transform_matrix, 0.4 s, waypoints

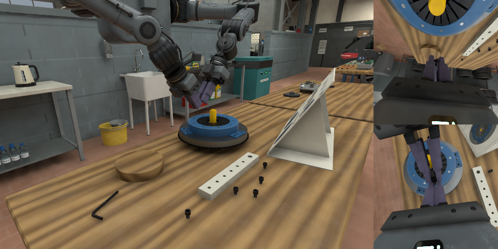R 470 -69 1035, 0 61 -79, 100 0 0, 5. L 470 -39 1047, 0 -61 -79, 100 0 0, 12. Base. Camera 999 -581 1218, -71 62 -33, 67 75 -2
right matrix: -0.003 1.000 0.001 0.470 0.791 0.002 0.611 -0.069 0.611 0.002 -0.791 1.035; gripper: 0.005
left matrix: 0.001 1.000 0.001 0.470 0.795 -0.001 -0.607 -0.039 -0.607 0.002 -0.795 1.047; gripper: 0.012
base: 0.000 0.000 0.000

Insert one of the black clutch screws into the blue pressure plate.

right gripper: 0.025
left matrix: 0.001 1.000 0.001 0.470 0.795 0.000 -0.607 -0.039 -0.607 0.002 -0.795 1.047; gripper: 0.000
